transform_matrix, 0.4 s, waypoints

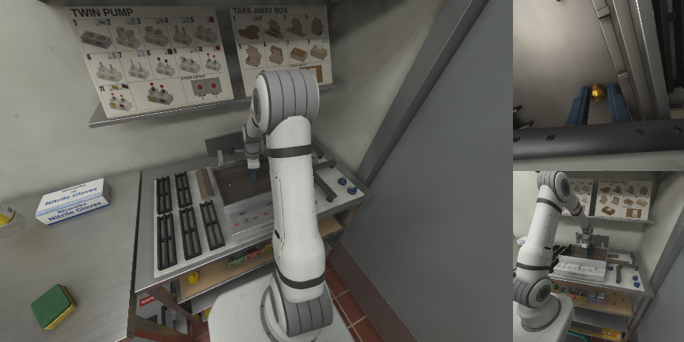R 558 -69 961, 0 0 -100, 97 -24 0, 23. Base. Camera 1 121 1542, 68 -25 -68, -35 -94 0
matrix: 0.238 0.971 0.001 0.558 0.971 -0.238 -0.002 -0.069 -0.001 0.001 -1.000 0.961; gripper: 0.023
base: 0.000 0.000 0.000

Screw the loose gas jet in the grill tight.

matrix: -0.699 0.715 0.003 0.557 0.715 0.699 0.000 -0.069 -0.002 0.002 -1.000 0.961
